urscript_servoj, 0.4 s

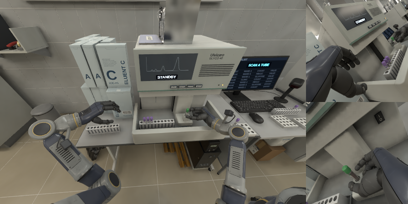R joints 49 18 -20 99 70 -69 25, 536 -239 140, 33 90 -27, 94 -34 1, 18, tips 15 24 124, 15 69 125, 6 44 72, -10 40 64, -22 41 57. L joints -9 35 46 107 64 -108 -52, 483 157 205, 41 -59 -70, -39 57 -72, 49, tips 15 -15 124, 21 -79 125, 4 -79 125, -12 -79 122, -28 -81 109. Torso joints 499. Camera 119 -6 574, 78 -5 -63, -7 -100 0
servoj([0.8574, 0.3206, -0.3429, 1.7336, 1.2302, -1.2076, 0.4295]) # right
rq_move(208) # right
set_thumb([0.015, 0.024, 0.124]) # right
set_index([0.015, 0.069, 0.125]) # right
set_middle([0.006, 0.044, 0.072]) # right
set_ring([-0.010, 0.040, 0.064]) # right
set_little([-0.022, 0.041, 0.057]) # right
servoj([-0.1600, 0.6083, 0.8002, 1.8755, 1.1166, -1.8877, -0.8993]) # left
rq_move(125) # left
set_thumb([0.015, -0.015, 0.124]) # left
set_index([0.021, -0.079, 0.125]) # left
set_middle([0.004, -0.079, 0.125]) # left
set_ring([-0.012, -0.079, 0.122]) # left
set_little([-0.028, -0.081, 0.109]) # left
set_torso([0.499])

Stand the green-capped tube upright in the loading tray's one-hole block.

servoj([0.8657, 0.3249, -0.3371, 1.7324, 1.2372, -1.2204, 0.4271]) # right
rq_move(206) # right
set_thumb([0.015, 0.023, 0.124]) # right
set_index([0.015, 0.070, 0.125]) # right
set_middle([0.006, 0.044, 0.074]) # right
set_ring([-0.010, 0.040, 0.066]) # right
set_little([-0.021, 0.039, 0.059]) # right
set_middle([0.004, -0.078, 0.125]) # left
set_little([-0.028, -0.082, 0.109]) # left
